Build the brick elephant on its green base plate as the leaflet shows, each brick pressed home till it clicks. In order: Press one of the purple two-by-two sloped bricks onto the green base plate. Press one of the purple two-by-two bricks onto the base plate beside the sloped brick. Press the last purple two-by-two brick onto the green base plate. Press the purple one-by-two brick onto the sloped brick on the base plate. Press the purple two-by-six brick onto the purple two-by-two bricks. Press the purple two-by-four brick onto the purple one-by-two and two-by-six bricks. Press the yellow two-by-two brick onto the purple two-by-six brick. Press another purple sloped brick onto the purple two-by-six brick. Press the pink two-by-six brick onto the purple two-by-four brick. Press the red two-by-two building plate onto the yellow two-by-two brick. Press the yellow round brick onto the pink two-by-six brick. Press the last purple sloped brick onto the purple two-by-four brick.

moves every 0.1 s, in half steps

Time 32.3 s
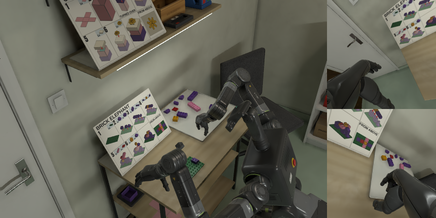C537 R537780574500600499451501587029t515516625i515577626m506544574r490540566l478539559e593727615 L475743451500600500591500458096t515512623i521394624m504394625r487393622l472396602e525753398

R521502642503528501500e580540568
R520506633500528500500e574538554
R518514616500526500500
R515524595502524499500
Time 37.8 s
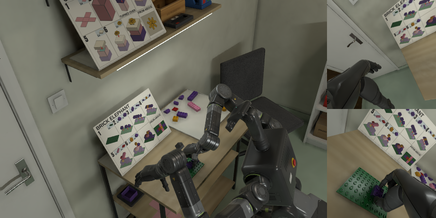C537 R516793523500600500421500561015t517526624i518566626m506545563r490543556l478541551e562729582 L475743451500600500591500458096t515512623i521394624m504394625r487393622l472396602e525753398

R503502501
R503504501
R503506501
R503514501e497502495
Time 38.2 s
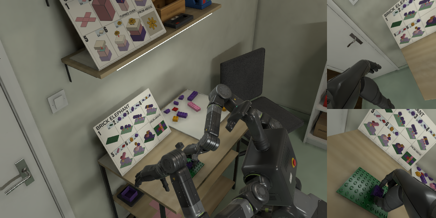C537 R516794523500600500421500562015t517526624i517566626m506545563r490543556l478541551e562730582 L475743451500600500591500458096t515512623i521394624m504394625r487393622l472396602e525753398

R504524502
R504524502
R501522502
hold
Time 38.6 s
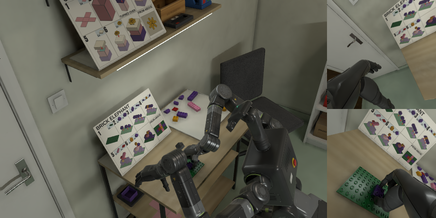C537 R516795523499600499421500562015t518526624i517566626m506545563r490543556l478541551e561730582 L475743451500600500591500458096t515512623i521394624m504394625r487393622l472396602e525753398

R504516502
R504506502
R504500502
R504498502
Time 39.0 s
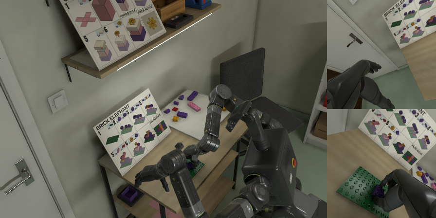C537 R516795523500600499421500561015t518525624i518565626m506545563r490543556l478541551e561730582 L475744451500600500591500458096t515512623i521394624m504394625r487393622l472396602e525753398

hold
hold
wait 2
Rt500515496i501485495
R503498501t501500500i500499500
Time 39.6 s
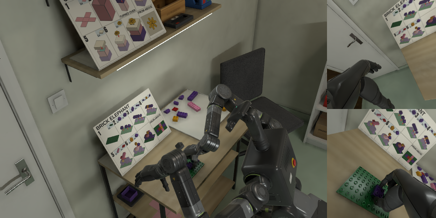C537 R516795523500600500421500562015t518525624i518566626m506545563r490543556l478541551e562730582 L475743451500600500591500458096t515512623i521394624m504394625r487393622l472396602e525753398

Rt500499500i500501500
R503496501t500499500i500501500
Rt500499500i500502500
R503490501t500498500i501502500
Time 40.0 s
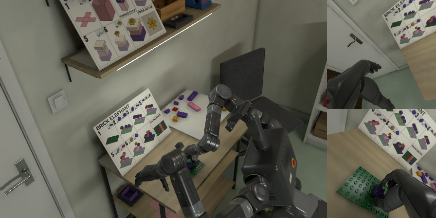C537 R516795523500600500421500561019t518523625i517569626m506545563r490543556l478541551e562730582 L475743451500600500591500458096t515512623i521394624m504394625r487393622l472396602e525753398

R503472501t499492500i500509500m500499504r500498504l500500502
R503450505501498502500t498493500i498508500m500499506l500499503
R510436529t498496500m500500506r500498507l501498506
R521432557500496500500m500500506l500499503
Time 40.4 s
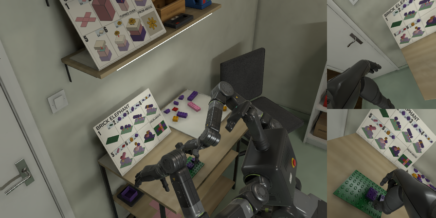C537 R517786526500600500421500561029t516516625i516577626m506544569r490541561l479540555e564727583 L475743451500600500591500458096t515512623i521394624m504394625r487393622l472396602e525753398

R533448594500496500500m500500505r500499504e558486591
R541466621500494500500m500500504r500500502l500500502e573498613
R547486639r500500502e584514625
R549494643500496500500i499500500r500500502e593530624
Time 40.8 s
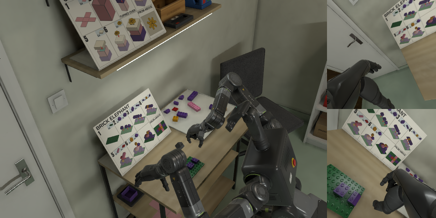C537 R526780549499600500419500558029t516516625i516577626m506544574r490540565l478540558e579726603 L475743451500600500591500458096t515512623i521394624m504394625r487393622l472396602e525753398

R548498641500494500500m500500501l500500502e603542616
R547498639502494499500e609552608
R548498641502494499500e619558596
R549498643l501499501e626566585
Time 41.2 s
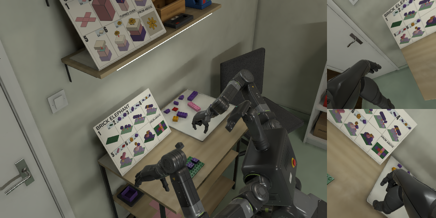C537 R534780573500600500417500555029t516516625i515577626m506544574r490540566l478540559e601735624 L475743451500600500591500458096t515512623i521394624m504394625r487393622l472396602e525753398

R549498643500494500500e631572569
R549500643e632576554
R549500643502494499500
R549498643502494499500
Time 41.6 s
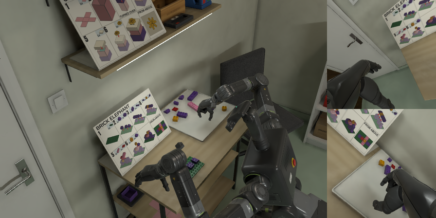C537 R545780603500600500414500552029t516516625i515577626m506544574r490540566l479539560e627749635 L475743451500600500591500458096t515512623i521394624m504394625r487393622l472396602e525753398

R548498641502494499500
R548498641500496500500
R546502637500496500500
R542506628500494500500
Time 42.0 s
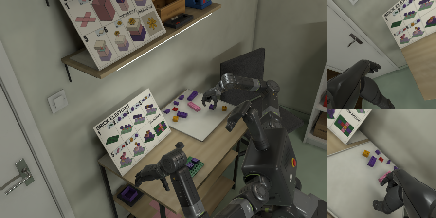C537 R553780627500600499413500549029t516516625i515577626m506544574r490540566l479539560e645763635 L475743451500600500591500458096t515512623i521394624m504394625r487393622l472396602e525753398

R537516610502494499500
R531524588503496501500
R522536559503496501500
R513540534
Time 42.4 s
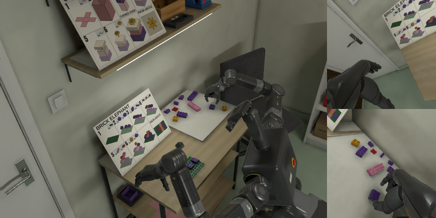C537 R560786645500600500411500546029t516516625i515577626m506544574r490540566l479539560e653769634 L475743451500600500591500458096t515512623i521394624m504394625r487393622l472396602e525753398

R505530513
hold
hold
hold
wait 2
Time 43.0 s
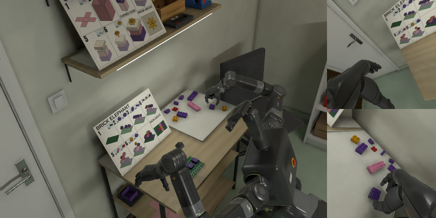C537 R561789646500600500411500546029t516516625i515577626m506544574r490540566l479539560e655770633 L475743451500600500591500458096t515512623i521394624m504394625r487393622l472396602e525753398

hold
R501496497
hold
hold
R501498497
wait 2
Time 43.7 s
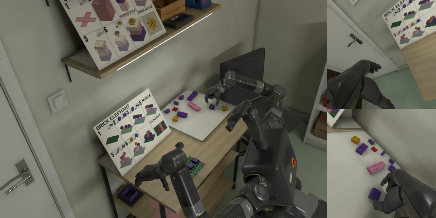C537 R560789646500600500411500546029t516516625i515577626m506544574r490540566l479539560e655770633 L475743451500600500591500458096t515512623i521394624m504394625r487393622l472396602e525753398

R503512501500498500500t499505500i500493500
R504524502500496500500
R504530502500496500500t499505500i500493500
R502524499t500505500i500492500
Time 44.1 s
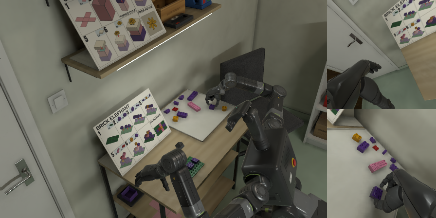C537 R561793646500600500410500544021t515521625i515571626m506544574r490540566l479539560e656771633 L475743451500600500591500458096t515512623i521394624m504394625r487393622l472396602e525753398

Rt500505500i500493500
R502504499t500505500i500492500
Rt501505499i501492498
Rt502516496i503482494m500500497r500501498l500501498
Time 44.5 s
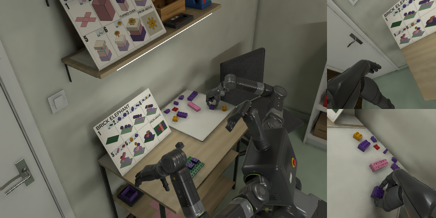C537 R561794646500600500410500544016t515523625i515566626m506544574r490540566l479539560e657772632 L475743451500600500591500458096t515512623i521394624m504394625r487393622l472396602e525753398

Rt503526491i505473489r500500497l501500497
Rt503529490i505471488m500500497l501500497
Rt503530490i504471488m500500497r500500497l501500497
Rm500500497r500500497
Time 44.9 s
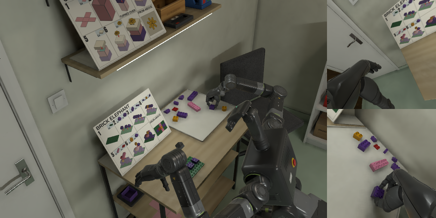C537 R561794646500600500410500544015t515525624i515565626m506544571r491540563l480539556e657772632 L475743451500600500591500458096t515512623i521394624m504394625r487393622l472396602e525753398

Rm500500497l500500498
R502484499m500500497r499500497l500500498
R502460499
R495440482500502500500m500500497r500501497l500501498
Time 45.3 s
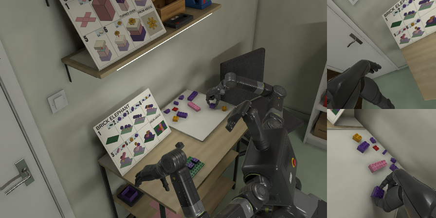C537 R561790646500600500410500544015t515524624i515565626m506544567r490540559l479539554e656771633 L475743451500600500591500458096t515512623i521394624m504394625r487393622l472396602e525753398

R482434453
R470446414500504500500m500500497r500501498l500501498e452462509
R459464383500504500500e443454509
R454480365500506500500e433444508
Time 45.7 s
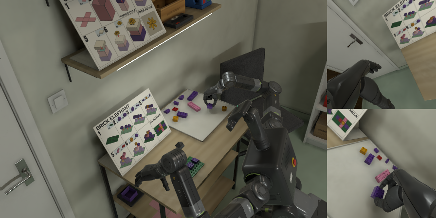C537 R555782633500600500411500546015t515524624i515565626m506544564r490541557l479541552e648765635 L475743451500600500591500458096t515512623i521394624m504394625r487393622l472396602e525752397

R450494358500506500500m500501499r500501499l500501499
R447498358500506500500
R450498358500506500500
R450496356498506501500r499502499e378428479
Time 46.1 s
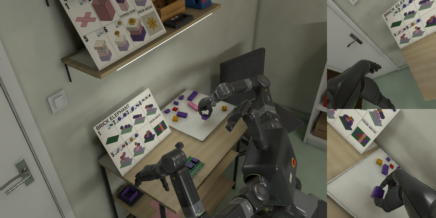C537 R543781603500600501413500550016t515524624i515565626m506545563r490542556l478542551e630753636 L475743451500600500591500458096t515512623i521394624m504394625r487393622l472396602e525753398

R451498357498506501500e374422464
R450498356498506501500e366422447
R450498358500506500500e364426430
R450498358498506501500
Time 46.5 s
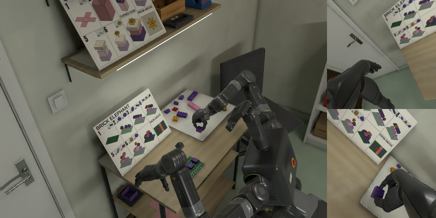C537 R532781575500600501415500553016t515524624i515565626m506545563r490543555l478542551e605738627 L475743451500600500591500458096t515512623i521394624m504394625r487393622l472396602e525753398

R450498358498506501500
R451498357498506501500e380452389
R451498357500506500500
R452496359500506500500
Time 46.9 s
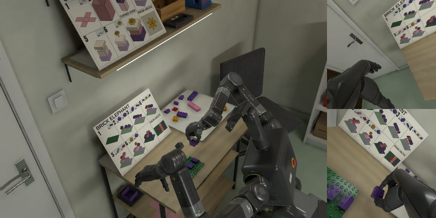C537 R521781548500600501418500557016t515524624i515565626m506545563r490543555l478542551e581728607 L475743451500600500591500458096t515512623i521394624m504394625r487393622l472396602e525753398

R451498360498506501500
R454500365498506501500e426492369
R456502373498506501500e441496372
R462504388
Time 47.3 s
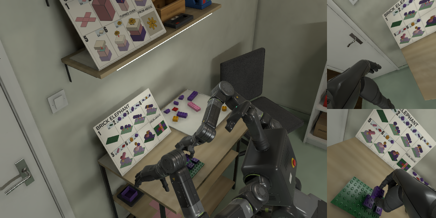C537 R511782523501600500420501561016t515524624i515565626m506545563r490543555l478542551e565726583 L475743451500600500591500458096t515512623i521394624m504394625r487393622l472396602e525753398

R468510408499504503500
R478520432499504503500
R486528460499504503500
R494526481
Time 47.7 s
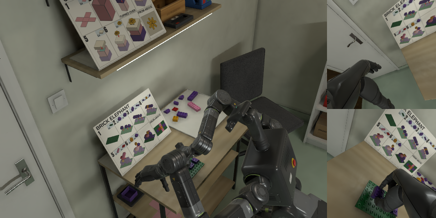C537 R506786511500600500422500563016t515524624i515565626m506545563r490543555l478542551e558729568 L475743451500600500591500458096t515512623i521394624m504394625r487393622l472396602e525753398

R499514494
hold
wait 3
R504498502
R505498504
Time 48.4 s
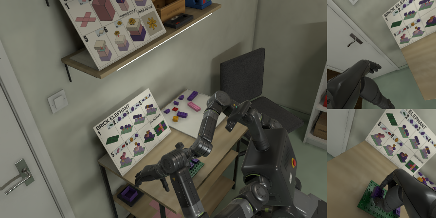C537 R506787510500600500422500562016t515524624i515565626m506545563r490543555l478542551e558730567 L475743451500600500591500458096t515512623i521394624m504394625r487393622l472396602e525753398

hold
hold
hold
R502506503500502500500
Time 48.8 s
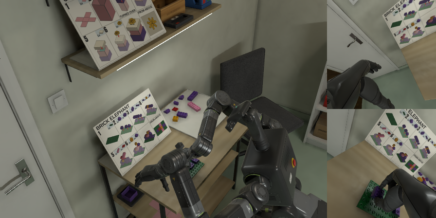C537 R506787510500600500422500563016t515524624i515565626m506545563r490543555l478542551e558730567 L475743451500600500591500458096t515512623i521394624m504394625r487393622l472396602e525753398

R502514503500504500500e488520500
R502522503500504500500e484528500
R501524502e484528500
R501518502t502530489e488520500
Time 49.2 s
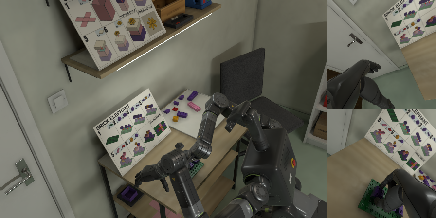C537 R506791511500600500423500564016t515524624i515565626m506545563r490543555l478542551e556733568 L475743451500600500591500458096t515512623i521394624m504394625r487393622l472396602e525753398

R503510501
hold
R503502501
R501504502
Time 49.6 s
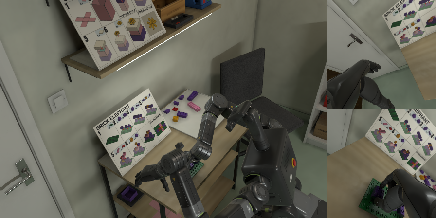C537 R506793511500600500423500564015t514525624i515565626m506545563r490543555l478542551e555735568 L475743451500600500591500458096t515512623i521394624m504394625r487393622l472396602e525753398

R503506501
R503514501
R503524501
R503526501
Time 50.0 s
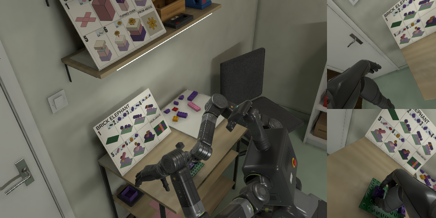C537 R506794511499600500423499564015t514525624i515565626m506545563r490543555l478542551e554735568 L475743451500600500591500458096t515512623i521394624m504394625r487393622l472396602e525752398

R503526501t504529491
R503522501
R503516501
R503508501
R503502501
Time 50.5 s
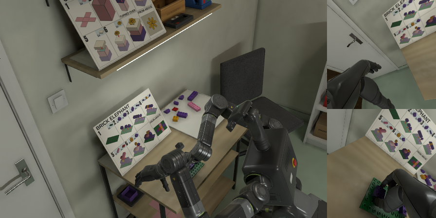C537 R506795511499600500423499564016t514524624i515564625m506545563r490543555l478542551e554736568 L475743451500600500591500458096t515512623i521394624m504394625r487393622l472396602e525753398

R504500500
hold
hold
R503498501
R503496501
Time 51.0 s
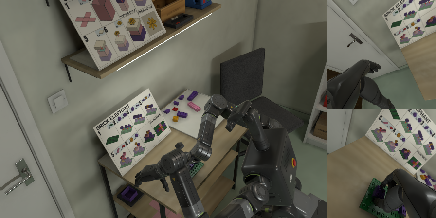C537 R506795511500600500423500564016t514524624i515564625m506545563r490543555l478542551e554736568 L475743451500600500591500458096t515512623i521394624m504394625r487393622l472396602e525753398

R503492501
R503490501
hold
hold
